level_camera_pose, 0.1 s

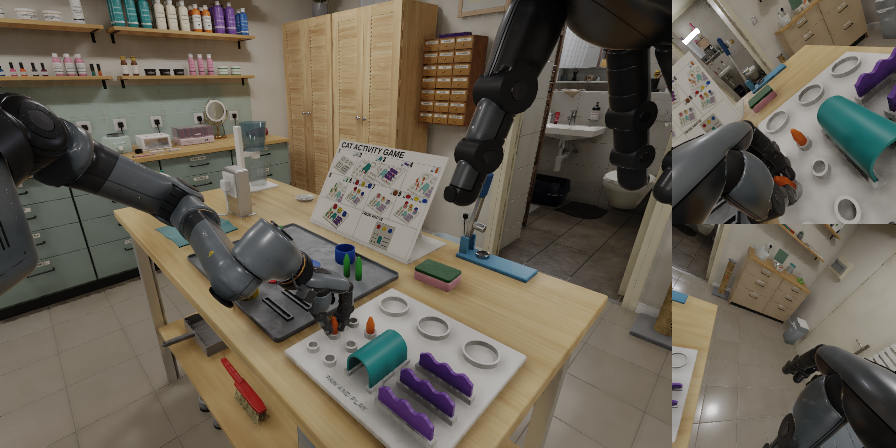R 131 55 201, 0 100 0, 99 0 12, 96, tips 17 -13 122, 29 106 123, 6 107 125, -18 107 121. L -9 418 537, 4 100 3, -75 5 -66, 5, tips 16 -35 122, 24 -56 124, 6 -57 124, -14 -43 56. Camera 1319, -1 38 93, 100 1 0
R533514300500600500599500512096t500500500i500500500m500500500r500500500 L498605384504600503425505434005t500500500i500500500m500500500r500500500

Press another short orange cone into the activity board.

R533514300500600499599500512096 L498604384503600502425504434000t506462479i498521490m500519489
